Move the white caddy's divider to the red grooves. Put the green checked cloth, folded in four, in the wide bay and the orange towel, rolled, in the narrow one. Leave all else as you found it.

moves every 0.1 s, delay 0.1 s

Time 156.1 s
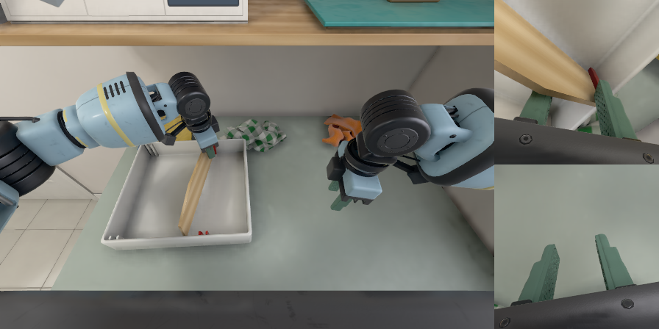C552 R553601296500600500482500402040e626553271 L473612344500598520452482586041e409558290 E500552

B504498500
B503499500
hold
B506497500
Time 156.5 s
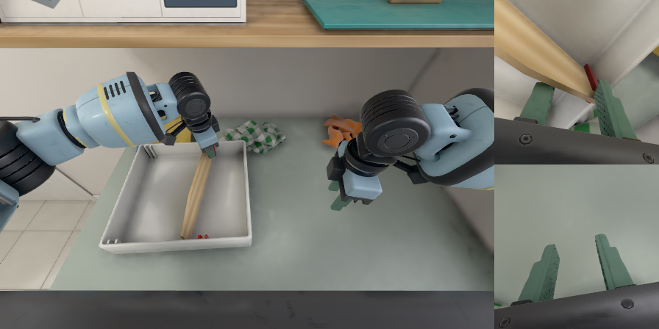C552 R553601296500600500482500402040e625553271 L473612344499598520453482586041e409558290 E500552

B516493500
B524490500
L503501505500501500500 B521491500
hold
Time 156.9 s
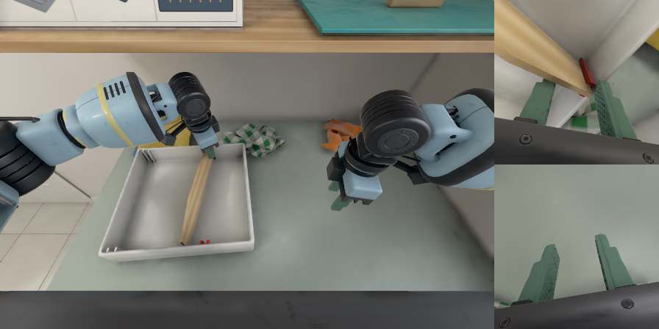C552 R553601296500600500482500402040e626553271 L473612344500598521453482586041e410558291 E500552

hold
hold
hold
hold
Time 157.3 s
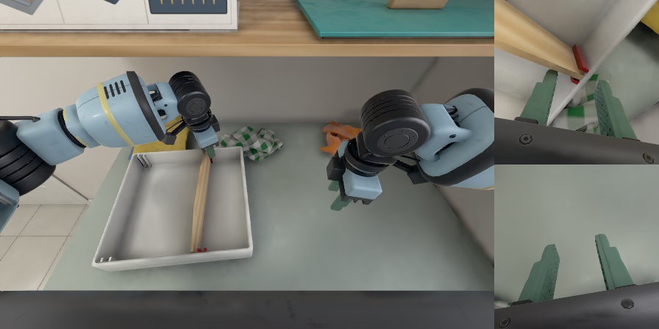C552 R553601296500600500482500402040e626553272 L473612345500598521453481586041e410558291 E500552

hold
L500500499
hold
hold
